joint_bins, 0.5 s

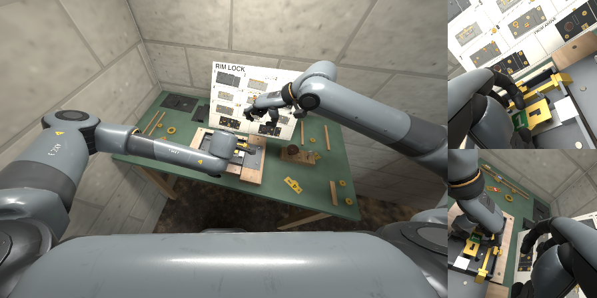R joints 36 73 -36 129 82 -58 -2, 505 -138 1044, 2 1 -100, 51 86 2, 26, tips 17 17 108, 27 75 109, 6 44 75, -13 40 66. L joints 67 41 -94 121 24 -79 104, 472 -25 913, 1 1 -100, -100 7 -1, 15, tips 17 -24 108, 26 -66 109, 6 -45 64, -13 -42 57. Torso joints 711. Base. Camera 120 0 1452, 55 -1 -84, -1 -100 0

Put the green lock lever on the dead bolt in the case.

128 128 128 128 128 128 128 68 128 128 128 128 128 128 128 128 128 128 128 128 126 130 127 130 124 130 129 0 128 128 128 128 128 128 128 128 128 128 128 128 128 128 128 128
